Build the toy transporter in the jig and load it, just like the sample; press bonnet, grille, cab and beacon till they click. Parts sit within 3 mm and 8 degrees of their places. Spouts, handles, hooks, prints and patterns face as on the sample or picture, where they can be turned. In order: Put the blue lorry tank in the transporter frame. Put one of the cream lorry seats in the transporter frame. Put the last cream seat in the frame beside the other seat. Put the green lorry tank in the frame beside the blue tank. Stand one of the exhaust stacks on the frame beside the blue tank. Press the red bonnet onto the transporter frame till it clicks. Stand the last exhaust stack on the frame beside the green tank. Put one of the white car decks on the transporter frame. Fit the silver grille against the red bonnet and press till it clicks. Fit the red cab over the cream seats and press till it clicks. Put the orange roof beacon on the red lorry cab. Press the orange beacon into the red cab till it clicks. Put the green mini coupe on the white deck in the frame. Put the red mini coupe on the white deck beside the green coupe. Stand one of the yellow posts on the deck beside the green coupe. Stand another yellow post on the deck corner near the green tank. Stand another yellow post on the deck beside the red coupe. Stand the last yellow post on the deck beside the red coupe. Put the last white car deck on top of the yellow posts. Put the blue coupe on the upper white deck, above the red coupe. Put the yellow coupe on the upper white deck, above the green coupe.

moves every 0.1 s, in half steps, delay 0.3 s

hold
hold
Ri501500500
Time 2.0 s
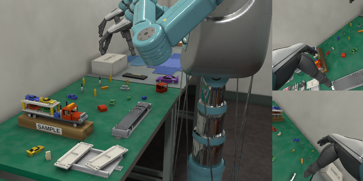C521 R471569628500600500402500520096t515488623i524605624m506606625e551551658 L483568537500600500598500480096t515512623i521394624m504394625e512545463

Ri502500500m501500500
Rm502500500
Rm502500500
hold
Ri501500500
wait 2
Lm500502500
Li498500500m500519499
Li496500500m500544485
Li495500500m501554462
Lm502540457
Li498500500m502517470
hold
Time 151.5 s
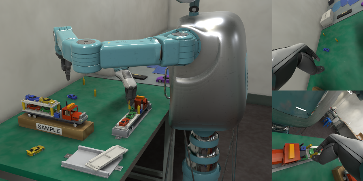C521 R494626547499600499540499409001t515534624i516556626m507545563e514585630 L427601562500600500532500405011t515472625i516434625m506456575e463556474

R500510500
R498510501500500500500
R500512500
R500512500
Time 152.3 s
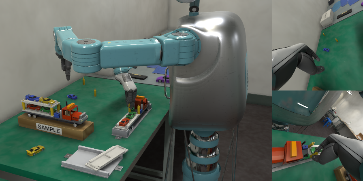C521 R494629547500600498540499409001t515535624i516556626m507545563e515587630 L427601562500600500532500405011t515472625i516434625m506456575e463556474

hold
Rt501505499i501495499
R500506500t500501500i500500501
R500504500t500499500i500501500
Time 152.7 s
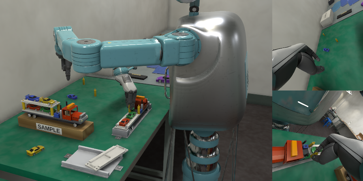C521 R494630547500600498540499409001t515535624i516555626m507545563e516588630 L427601562500600500532500405011t515472625i516434625m506456575e463556474

R500502500t500498500i500502499 L501500502
R500498500t500498500i500502499 L504500509
R500494500t500497500i499503500 L508500523
R500484500t500497500i499503500 L517504547
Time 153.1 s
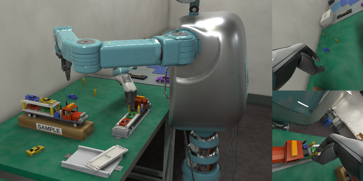C521 R494630547500600498540499409003t515533624i516557626m507545563e516588630 L427601562500600500532500405011t515472625i516434625m506456575e463556474

R499470503503500501500i499505500m500500502 L527508569e490494550
R499442513504506499500t500496500i499507500m500499507 L536522594e489498573
R499420527502516499500t500498500m500500505 L542536609e491508588
R498410554499534498500i500503500m500500503 L546556616e496524599
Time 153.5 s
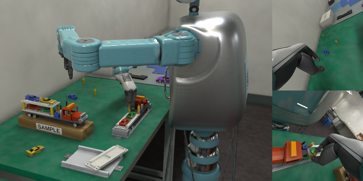C521 R494628547500600499540499409008t515530624i516560626m507545563e515587630 L429602569500600500532500405011t515472625i516434625m506456575e462556478

R495412583499548498500m500498504 L545566617e504532603
R494432610500560500500m500498504 L543574611e513536602
R493458625500568500500m500499504 L538574600e521538596
R494480631500570500500 L531568578e524538578
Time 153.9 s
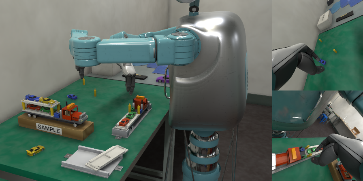C521 R494612555500600500524500403013t515527624i515566626m507544569e515580637 L438610591500600499532499405011t515472625i516434625m506456575e461558495

R494494634501570497500 L523560557e522534558
R494500634501570497500m499501501 L511544531
R492502635502572499500 L504526514
R492500635500572500500 L501512502
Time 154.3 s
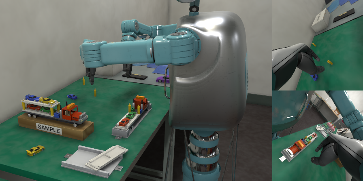C521 R493604581499600500476500403012t515527624i515566626m507542573e531574661 L446625611500600499532499405011t515472625i516434625m506456575e464565516

R494502634500570500500
R493500633502570499500
R491500631502570499500
R494500620502566499500
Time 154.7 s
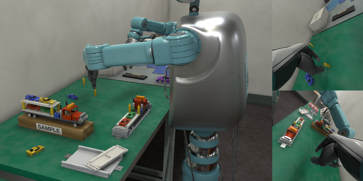C521 R491604609500600499431499428012t515527624i515566626m506543574e554571676 L447630613500600500532500405011t515472625i516434625m506456575e466569520

R494500603500558500500
R496500573501542502500
R497500543503526501500
R499502520502512499500
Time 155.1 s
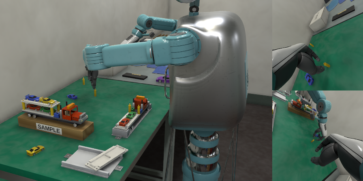C521 R490604635500600499405500468012t515527624i515566626m506543574e572567681 L447630613500600500532500405011t515472625i516434625m506456575e466569520

hold
hold
hold
L505508504
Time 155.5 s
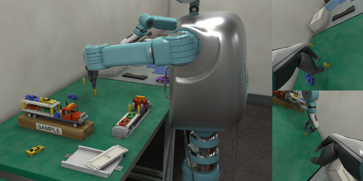C521 R489604644500600500401500485012t515527624i515566626m506543574e577566681 L447630613500600500532500405011t515472625i516434625m506456575e466569520

L512518507
L511528505
L507534503
L501530502
L500522500t500496500i500502500
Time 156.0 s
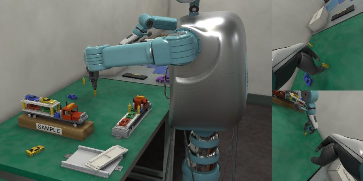C521 R489604644500600500401500485012t515527624i515566626m506543574e577566681 L448633614500600500532500405011t515472625i516434625m506456575e467571521

L500512500t500494499i500504500
Lt500494499
Lt500495500i500504500
Li500504500
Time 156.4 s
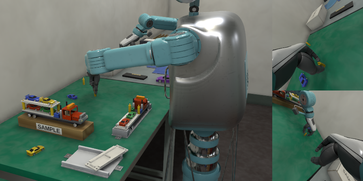C521 R489604644500600500401500485012t515527624i515566626m506543574e577566681 L448638614500600500532500405009t515470625i516435625m506456575e468573522

L499500498t500497500i500504500
Lt500496500i500505500
Lt500498499i500502499
Lt500494498i501505498m500500498
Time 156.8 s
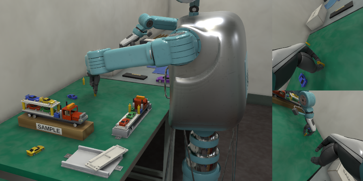C521 R489604644500600500401500485012t515527624i515566626m506543574e577566681 L448638614500600500532500405001t515465625i516440625m506456575e468574522

Lt501491497i502508497m500500497
L500494500t501490497i502509497m500500497
L502480499502502499500t501490497m500500497
L506456487502508499500i501510497m500500497
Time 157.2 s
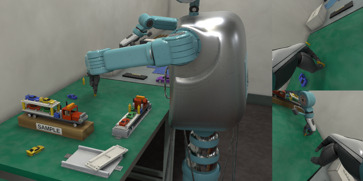C521 R489604644500600500401500485012t515527624i515566626m506543574e577566681 L448638614500600500532500405000t515463624i516441625m506456574e468574522

L513432465500516500500m500500497e474458455
Re501492502 L525422437500526500500m500500497
L536432411499538498500
R500498500 L546454392499546498500i501509497m500500497
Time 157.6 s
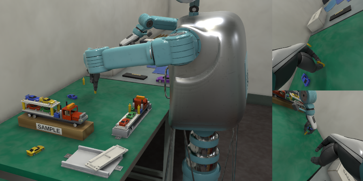C521 R489604644500600500401500485012t515527624i515566626m506543574e577566681 L449632612500600501529501404000t515463624i516442625m506456570e467572520

L551478379499550498500
L553492375499552498500m500500497
L554500372499552498500
L552502373499550498500m500499498e519504396
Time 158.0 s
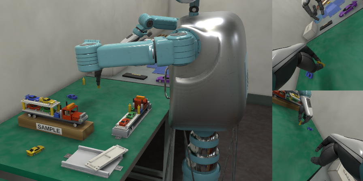C521 R489604644500600500401500485012t515527624i515566626m506543574e577565681 L458619590499600501497501400000t515463624i516442625m506456566e461564494

L552502373499550498500e526500398
L555502374499552498500e532500404
L555502374499552498500e538500409
L552500373499552498500e543496413
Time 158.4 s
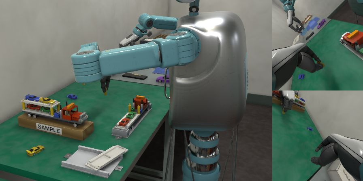C521 R489604644500600500401500485012t515527624i515566626m506543574e577565681 L468619567499600501466500406000t515463624i516442625m506455564e463565477

L552502373498552497500
L553502375496552498500
L553502378497550499500
L546508392499546498500
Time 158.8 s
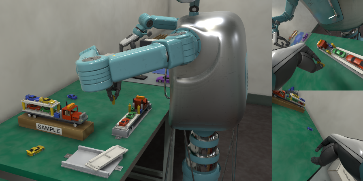C521 R489604644500600500401500485012t515527624i515566626m506543574e577564681 L479619541499600501435500424000t515463624i516442625m506455563e471565457

L537518412499540498500
L525528440499528498500
L514530467499516498500
L504522485
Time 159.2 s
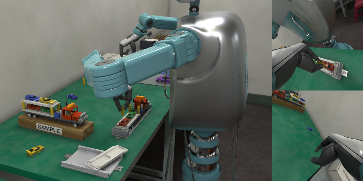C521 R489604644500600500401500485012t515527624i515566626m506543574e577564681 L489620518499600501413500450000t515463624i516442625m506455563e482563442

L501510494497502499500
hold
hold
hold
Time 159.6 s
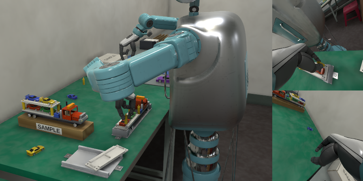C521 R489604644500600500401500485012t515527624i515566626m506543574e577564681 L491625511500600501409500459000t515463624i516442625m506455563e486564438

L500502500502500499500
L499504498503500498500
L499508498503500498500
L500510500
L500510500
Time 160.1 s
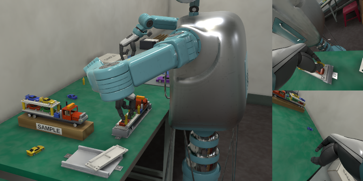C521 R489604644500600500401500485012t515527624i515566626m506543574e577564681 L491625511500600500408500460000t515463624i516442625m506455563e486564438

L500510500
L500510500
L500510500
L500510500
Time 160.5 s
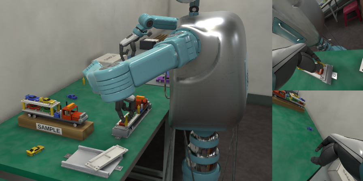C521 R489604644500600500401500485012t515527624i515566626m506543574e577564681 L491627511501600502408502460000t515463624i516442625m506455563e486564438

L500512500
L500512500
L500512500
L502510499
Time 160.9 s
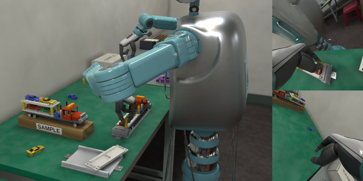C521 R489604644500600500401500485012t515527624i515566626m506543574e577564681 L491629511501600502409502460000t515463624i516442625m506455563e486565438

hold
hold
Lt501495499i501504499
L502506499t500499500i500500501
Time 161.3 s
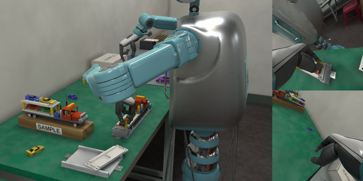C521 R489604644500600500401500485012t515527624i515566626m506543574e577564681 L491630511501600502409502460000t515463624i516442625m506455563e486566438

L501502497t500501500i500499500
L501500497t500502500i500498500
L502498499t500502500
L500496500t500503500i499497500
L500490500498500501500
L501482502497500502500t500503500m500500502
L501466502m500502504
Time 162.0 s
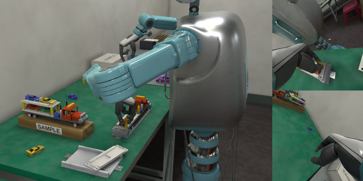C521 R489604644500600500401500485012t515527624i515566626m506543574e577565681 L491630511501600502409502460003t515465624i516440626m506455563e486566438

L498452501t500502500m500503505
L500450500m500502505
L500456500m500501504e501480497
L500474500
